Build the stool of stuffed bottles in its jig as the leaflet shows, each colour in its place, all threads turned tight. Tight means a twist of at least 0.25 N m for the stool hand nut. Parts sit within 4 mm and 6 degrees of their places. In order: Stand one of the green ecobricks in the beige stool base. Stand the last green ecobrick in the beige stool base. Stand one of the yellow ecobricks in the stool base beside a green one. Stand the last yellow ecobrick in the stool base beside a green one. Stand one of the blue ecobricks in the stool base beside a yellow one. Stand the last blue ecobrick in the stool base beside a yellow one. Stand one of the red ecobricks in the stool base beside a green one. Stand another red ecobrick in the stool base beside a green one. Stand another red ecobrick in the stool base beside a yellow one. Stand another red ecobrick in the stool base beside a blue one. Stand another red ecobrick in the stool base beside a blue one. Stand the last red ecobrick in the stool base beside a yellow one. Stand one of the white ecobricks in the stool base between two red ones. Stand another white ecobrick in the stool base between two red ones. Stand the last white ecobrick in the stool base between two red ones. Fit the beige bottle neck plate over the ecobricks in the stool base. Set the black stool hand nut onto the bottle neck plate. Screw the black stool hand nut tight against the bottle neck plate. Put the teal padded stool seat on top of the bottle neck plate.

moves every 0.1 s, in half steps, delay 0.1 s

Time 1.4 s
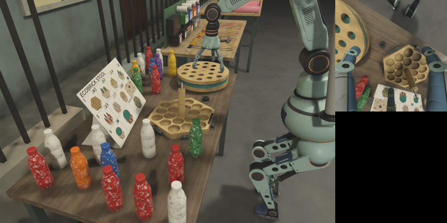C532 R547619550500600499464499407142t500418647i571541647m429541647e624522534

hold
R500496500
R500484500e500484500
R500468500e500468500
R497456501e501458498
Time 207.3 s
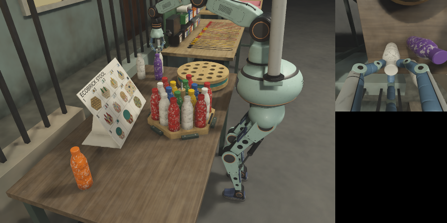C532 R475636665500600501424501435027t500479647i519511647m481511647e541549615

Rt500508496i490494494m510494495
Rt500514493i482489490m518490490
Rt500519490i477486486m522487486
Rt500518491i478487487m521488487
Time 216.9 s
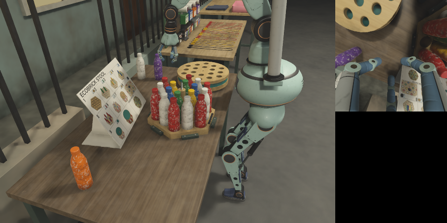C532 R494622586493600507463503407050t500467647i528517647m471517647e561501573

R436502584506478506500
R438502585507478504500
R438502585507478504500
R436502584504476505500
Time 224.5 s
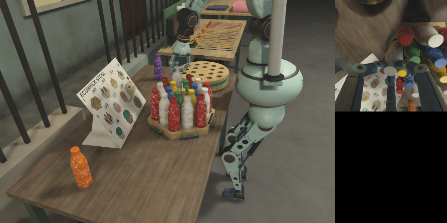C532 R506623544481598509517513402024t500479646i517510645m482510645e570495556

R502538501
R502530501
R501526498
R501516498498498499500
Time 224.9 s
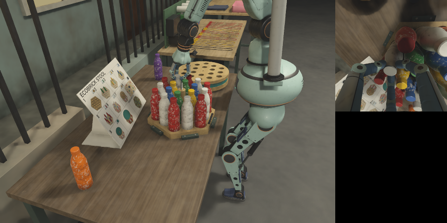C532 R506632544481598509517513402024t500479646i517510645m482510645e563500554

hold
R502504501500500500500
hold
hold
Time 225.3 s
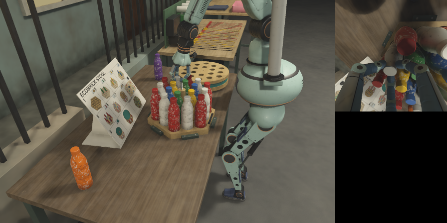C532 R506634544481598509518512402024t500479646i516509645m482510645e562500554

R500500500
hold
hold
hold
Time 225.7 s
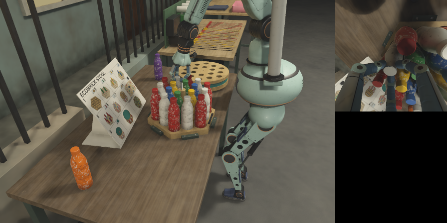C532 R506634544481598509518512402024t500479646i516509645m482510645e562500554

R500500500
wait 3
Ri484489491m516489491
Rt500507497i492495496m508494496
R502502501t500499500i500501500m500500501
R502504501t500498500i502501500m498501500
Rt500497500i503502500m497502500
hold
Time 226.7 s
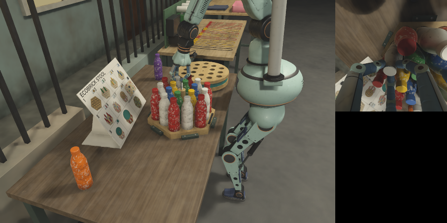C532 R506634544481598509518512402027t500477646i517510645m481510646e562500554

hold
hold
hold
hold
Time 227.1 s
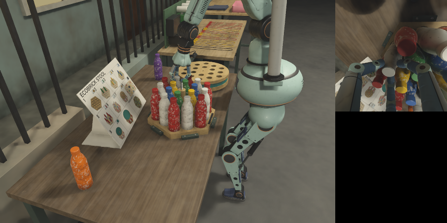C532 R506634544481598509518512402032t500475646i520511645m479512646e562500554

hold
hold
hold
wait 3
R500474500t500493500i507504500m494504500
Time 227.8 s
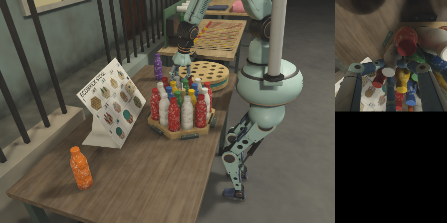C532 R506634544481598509518512402032t500475646i520512645m478512646e562500554

R498448499t500488501i512507501m490506501
R498428499m490506501
R500422500t500493501i508504501
R500434500t500497500i504502501
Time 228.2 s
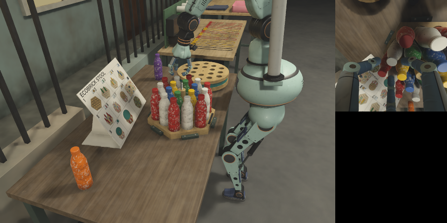C532 R506622544481598509518512402054t500464647i530517646m470517646e569496556

R500458500
R498480499m499501500
hold
hold
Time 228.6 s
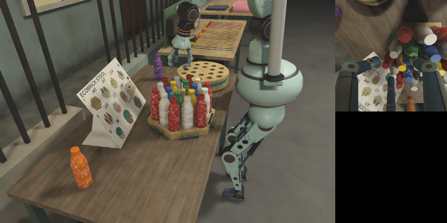C532 R506614544481598508518512402058t500462647i532519647m468518647e576492558

hold
B499501500
B498504500
R500500500 B495508500
B493512500
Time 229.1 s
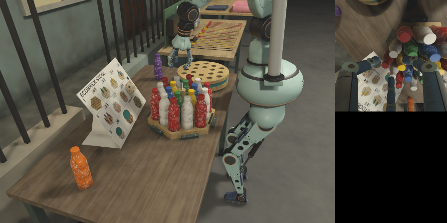C532 R506614543481598508518512402059t500462647i532519647m467519647e576492557

B490516500
B488520500
B486523500
B483526500
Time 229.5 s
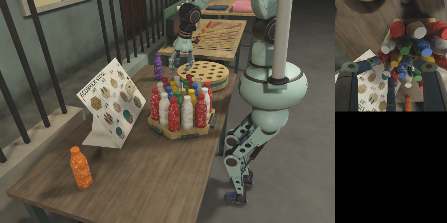C532 R508614534481598508518512402059t500462647i532519647m467519647e578492550

B482529500
B480532500
B479534500
B478535500
